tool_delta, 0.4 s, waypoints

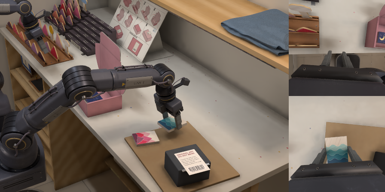R 125 967 1418, 21 96 16, 59 0 -81, 69. L -447 912 1907, 33 94 5, 47 -12 -87, 34. Base. Camera 1043, 1 52 86, 100 -2 0

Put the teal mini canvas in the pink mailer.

R412371451515499444497 B500500500
